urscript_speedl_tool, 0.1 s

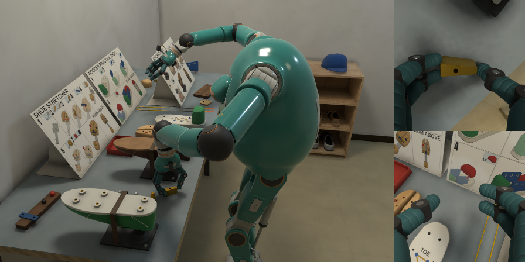R -222 613 1687, -73 64 -26, -34 0 94, 47, tips 0 -33 145, 12 32 147, -12 32 146. L -95 808 1058, 6 100 2, 92 -7 38, 41, tips 0 29 145, 12 -29 146, -12 -29 147. Base. Camera 834, 0 48 88, 100 0 0

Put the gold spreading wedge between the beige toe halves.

speedl(in_tool([0.000, 0.000, 0.000, 0.00, 0.00, 0.00]), a=5) # right
rq_move(159) # right
set_thumb([0.000, 0.000, 0.000]) # right
set_index([0.000, 0.000, 0.000]) # right
set_middle([0.000, 0.000, 0.000]) # right
speedl(in_tool([-0.002, 0.007, -0.028, 0.00, 0.00, 0.00]), a=5) # left
rq_move(204) # left
set_thumb([0.000, -0.018, 0.004]) # left
set_index([0.000, 0.032, -0.001]) # left
set_middle([0.000, 0.034, 0.000]) # left
set_base([0.000, 0.000, 0.00])
